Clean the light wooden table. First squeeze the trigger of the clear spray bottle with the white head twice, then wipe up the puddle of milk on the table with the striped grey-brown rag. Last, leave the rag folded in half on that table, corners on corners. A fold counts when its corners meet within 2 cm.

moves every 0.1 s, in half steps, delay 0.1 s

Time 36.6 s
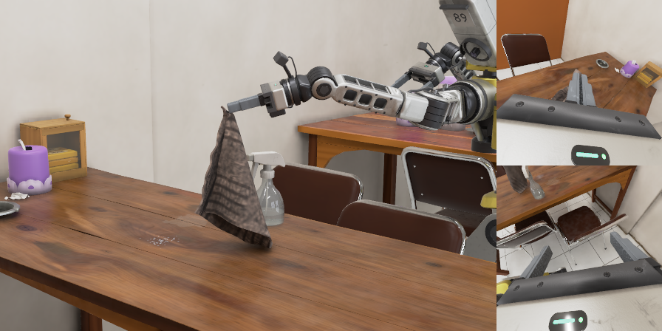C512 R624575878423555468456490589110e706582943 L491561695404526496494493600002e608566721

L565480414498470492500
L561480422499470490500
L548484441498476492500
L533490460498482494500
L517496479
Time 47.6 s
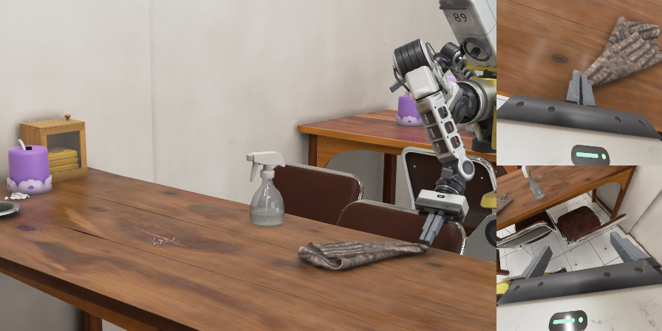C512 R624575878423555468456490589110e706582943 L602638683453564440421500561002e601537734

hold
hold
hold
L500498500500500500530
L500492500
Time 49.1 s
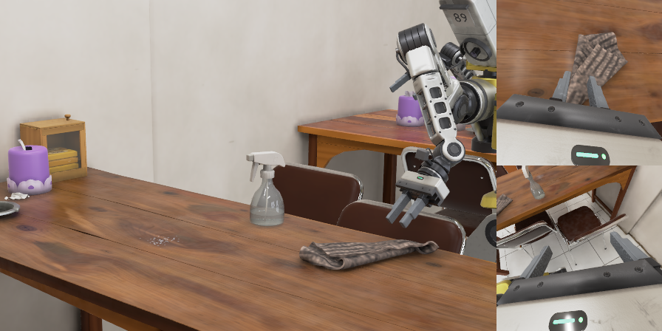C512 R624575878423555468456490589110e706582943 L581625680436565459446500584032e604528740

L397498488500536502500
L399504488500534500500
L406516492500530500500
L422526495500524500500
L446526497500516500500
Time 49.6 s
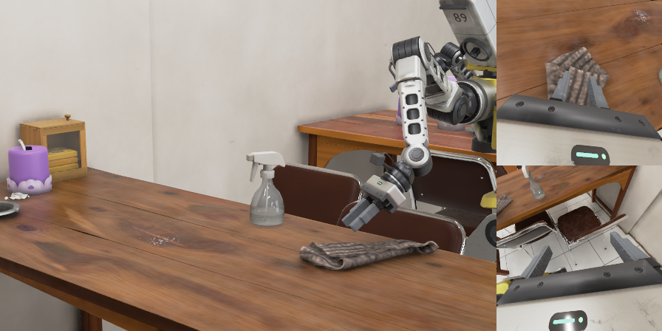C512 R624575878423555468456490589110e706582943 L556626678427565479472500596032e600535736

L468516498500510502500
L486506501
L496502500
hold
hold
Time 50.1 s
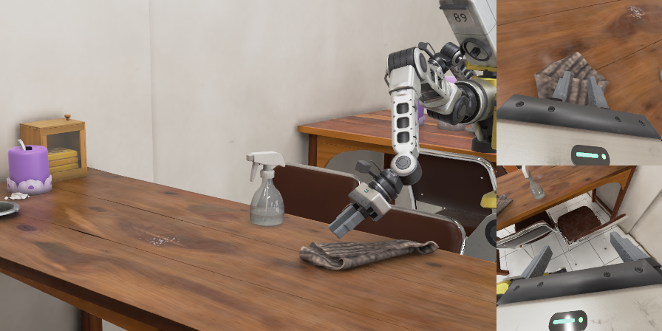C512 R624575878423555468456490589110e706582943 L548630678425564485480500598032e597541734

L496510500
L488522497500498500500
L482536497500496500500
L480540495500494500500
L486534497
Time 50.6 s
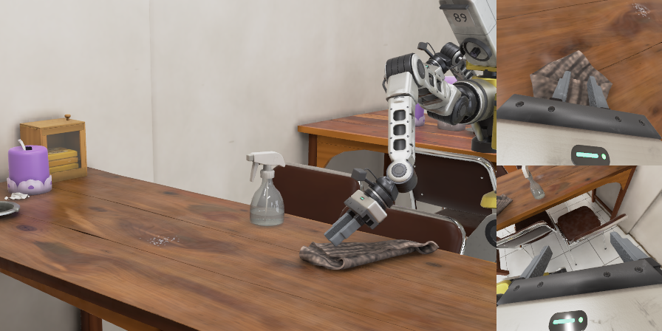C512 R624575878423555468456490589110e706582943 L546635677425564484479500598032e596545733

L494526500
L500522500
L500518498
hold
L500504500
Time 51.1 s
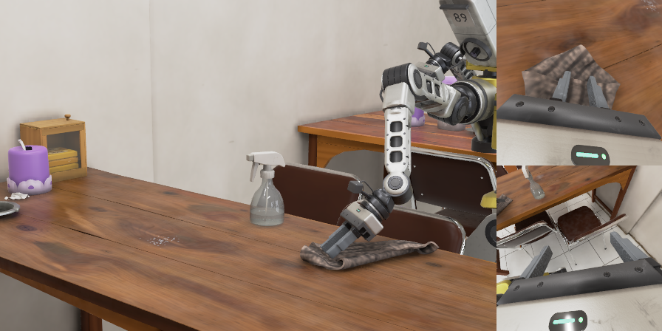C512 R624575878423555468456490589110e706582943 L544641677425564483477500597032e594551732

hold
hold
L500504500500500498490
L500504500500500498490
L500504500500498498490
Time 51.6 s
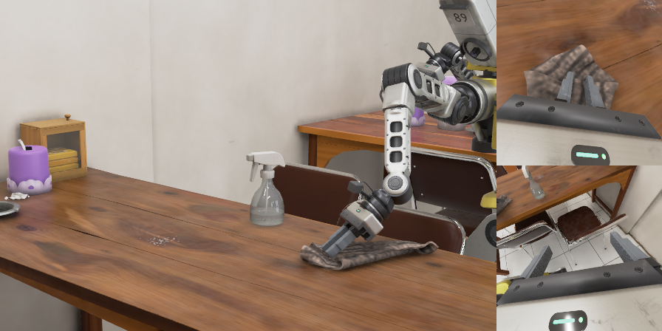C512 R624575878423555468456490589110e706582943 L544641677425564483477500597023e594551732

L500504500500498500490
L502504500500500500494
L502506500500500498493
L500504500500500498494
hold
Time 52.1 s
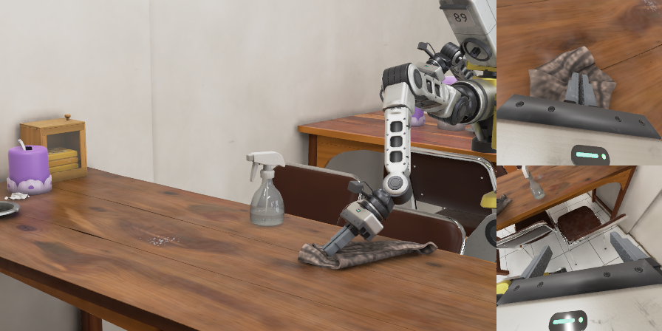C512 R624575878423555468456490589110e706582943 L544641677425564482477500597005e594551732

hold
hold
L500506500500500498490
hold
hold
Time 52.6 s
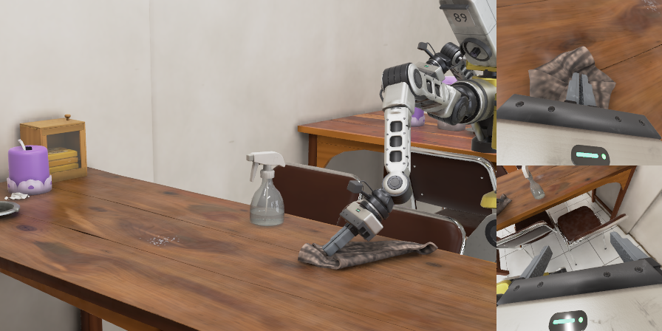C512 R624575878423555468456490589110e706582943 L544641677425564482477500597004e594551732

hold
hold
hold
hold
hold
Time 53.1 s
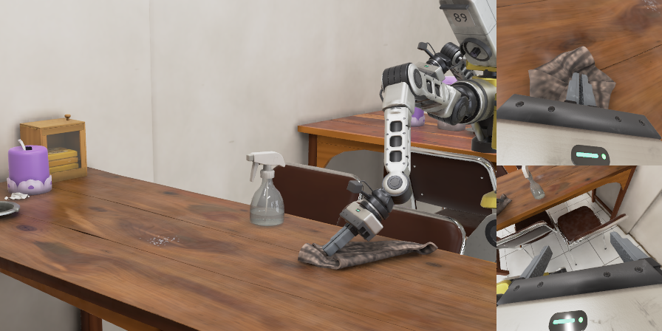C512 R624575878423555468456490589110e706582943 L544641677425564482477500597004e594551732

L502494502
L500480506
L499460510500502500500
L499444514
L499450514502502500500
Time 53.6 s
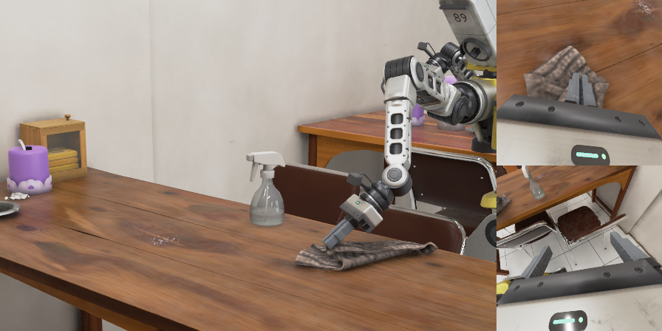C512 R624575878423556468456490589110e706582943 L544635678425564483478500597003e595546733

L499466510
L498484504500502500500
hold
hold
hold
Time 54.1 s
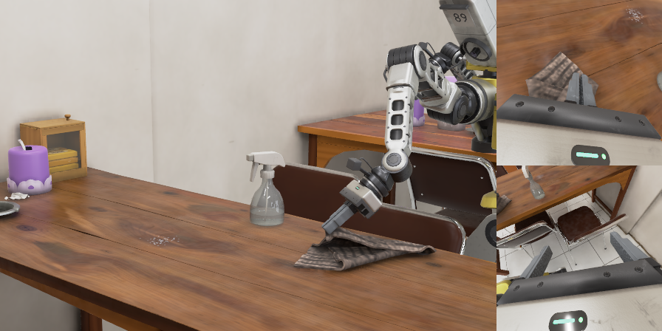C512 R624575878423555468456490589110e706582943 L544629680425564484479500598003e597540735

hold
hold
L502494508
L501484518500502500500
L502466532500506500500
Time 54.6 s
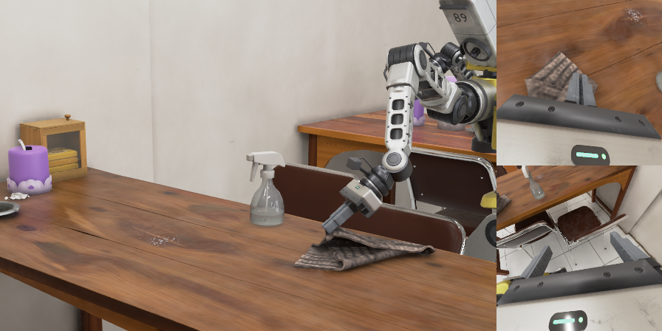C512 R624575878423556468456490589110e706582943 L544628681425564484479500598003e597539736

L503456546500508500500
L502460562500512500500
L502476572502514500500
L503508576502516500500
L503536576500516500500
